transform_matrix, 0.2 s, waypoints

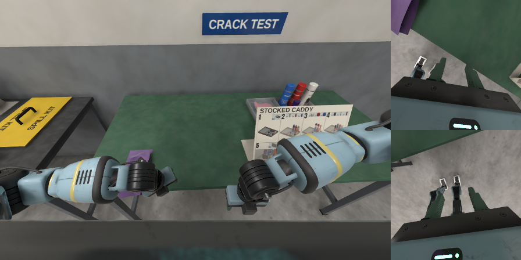R 256 -148 104, 1 0 -100, 1 -100 0, 58. L 345 107 77, 32 -18 -93, 40 -86 31, 47. Base. Head 0 46. Camera 94 0 642, 70 0 -72, 0 -100 0
right matrix: 1.000 0.010 0.007 0.256 0.010 -1.000 0.004 -0.148 0.007 -0.004 -1.000 0.104; gripper: 0.058
left matrix: 0.859 0.398 0.322 0.345 0.469 -0.864 -0.182 0.107 0.206 0.307 -0.929 0.077; gripper: 0.047
base: 0.000 0.000 0.000
head: 0.002 0.799

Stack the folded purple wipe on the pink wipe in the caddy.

right matrix: 1.000 0.010 0.007 0.256 0.010 -1.000 0.003 -0.148 0.007 -0.003 -1.000 0.103
left matrix: 0.777 0.471 0.417 0.336 0.584 -0.787 -0.200 0.124 0.234 0.399 -0.887 0.075; gripper: 0.048
head: 0.000 0.799
